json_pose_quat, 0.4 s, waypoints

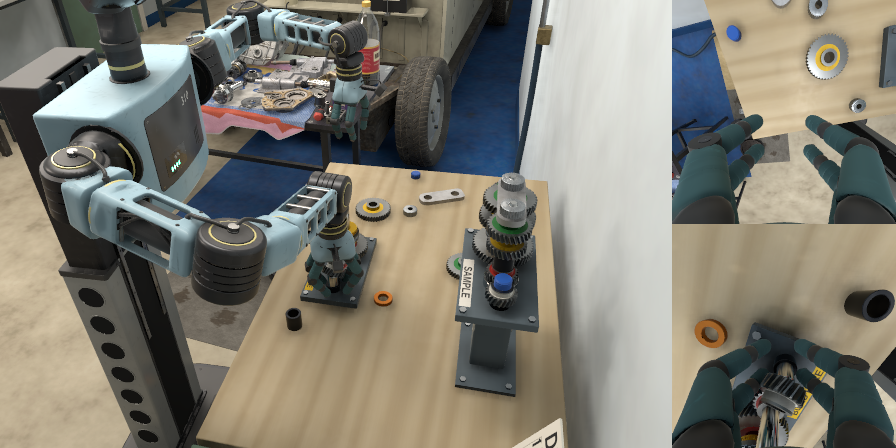R 403 -36 42, 0 0 -100, -94 -33 0, 23, tips 19 -21 130, 19 18 130, -19 22 130, -19 -25 131. L 367 384 166, 1 0 -100, -26 -97 0, 43, tips 18 30 131, 19 -30 131, -19 -30 131, -19 30 131. Base. Camera 605 -865 828, -18 78 -60, 98 19 -5
{"right": {"position": [0.403, -0.036, 0.042], "rotation": [0.001, 0.816, -0.578, -0.001], "gripper": 0.023, "thumb": [0.019, -0.021, 0.130], "index": [0.019, 0.018, 0.130], "middle": [-0.019, 0.022, 0.130], "ring": [-0.019, -0.025, 0.131]}, "left": {"position": [0.367, 0.384, 0.166], "rotation": [0.000, 0.991, -0.131, 0.003], "gripper": 0.043, "thumb": [0.018, 0.030, 0.131], "index": [0.019, -0.030, 0.131], "middle": [-0.019, -0.030, 0.131], "ring": [-0.019, 0.030, 0.131]}, "base": [0.000, 0.000, 0.000]}

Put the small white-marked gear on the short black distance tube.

{"right": {"position": [0.402, -0.037, 0.042], "rotation": [0.001, 0.817, -0.577, 0.000], "gripper": 0.056, "thumb": [0.019, -0.036, 0.131], "index": [0.019, 0.036, 0.132], "middle": [-0.019, 0.036, 0.131], "ring": [-0.019, -0.036, 0.131]}}
